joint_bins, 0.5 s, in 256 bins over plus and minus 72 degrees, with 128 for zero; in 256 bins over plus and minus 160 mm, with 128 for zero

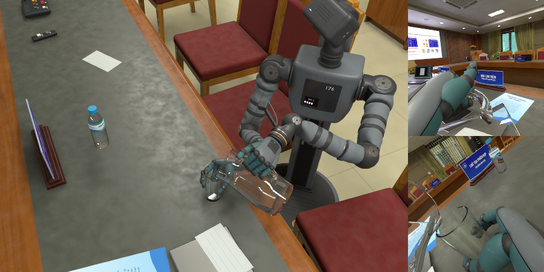R joints 17 12 -24 113 -51 -91 134, 519 -261 54, 92 -18 -34, -19 -98 0, 42, tips 14 12 124, 23 69 126, 8 70 126, -10 42 56, -22 42 51. L joints 77 2 -66 92 7 -70 96, 563 -161 227, 54 -57 -61, -81 -18 -55, 0, tips 54 -100 78, 22 -39 59, 5 -41 53, -12 -43 55, -29 -45 61. Torso joints 555. Camera 1260 13 1101, -65 -26 -72, -36 93 -1

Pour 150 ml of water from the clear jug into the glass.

128 128 128 128 128 128 128 73 128 128 128 128 128 128 128 128 128 128 128 128 128 128 128 131 125 127 124 131 127 124 0 128 128 128 128 128 128 128 128 128 128 128 128 128 128 128 128
